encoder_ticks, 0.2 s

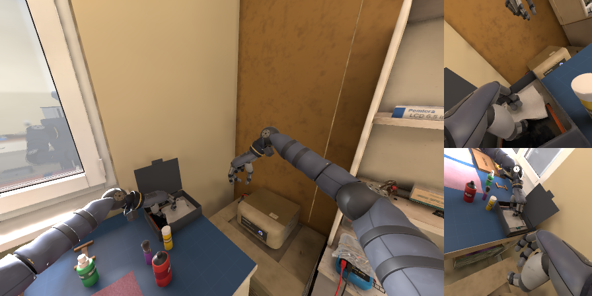R joints 93 34 -72 56 109 -83 -48, 655 -201 971, 0 0 -100, 31 95 0, 28, tips 15 20 124, 21 78 125, 5 48 120, -10 38 59, -21 37 54. L joints 71 32 -67 65 105 -46 -43, 700 106 830, 18 -29 -94, -49 80 -34, 27, tips 15 -26 125, 21 -69 125, 4 -69 125, -10 -38 58, -21 -38 54. Torso joints 551. Base. Camera 142 -19 1305, 93 -19 -33, -20 -98 0
3108,2435,1231,2690,3284,1102,1505,28,15,20,124,21,78,125,5,48,120,-10,38,59,-21,37,54,2850,2415,1289,2787,3241,1520,1553,27,15,-26,125,21,-69,125,4,-69,125,-10,-38,58,-21,-38,54,551,0,0,2048

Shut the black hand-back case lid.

3109,2436,1231,2692,3284,1102,1507,28,15,20,125,21,78,125,5,48,120,-10,38,59,-21,38,54,2853,2442,1292,2816,3241,1512,1569,27,15,-27,125,21,-69,125,4,-68,125,-10,-38,59,-21,-38,54,551,0,0,2048
